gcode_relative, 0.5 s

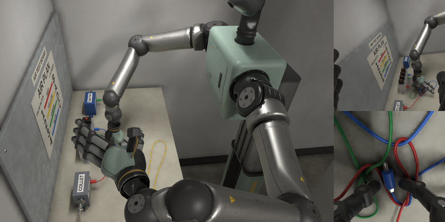R 535 -115 901, 3 10 -99, -98 19 -1, 24, tips 0 -21 145, 23 102 129, 0 20 147, -23 103 129. L 511 359 1484, 28 -96 -10, -91 -23 -34, 126, tips 0 76 145, 23 -74 147, 0 -74 147, -23 -74 147. Base. Camera 472 839 1939, -15 -76 -63, -99 15 5

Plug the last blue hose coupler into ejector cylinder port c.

T1 G91 G1 X-0.5 Y-3.9 Z-5.5 A0.0 B0.0 C0.0 S24.0
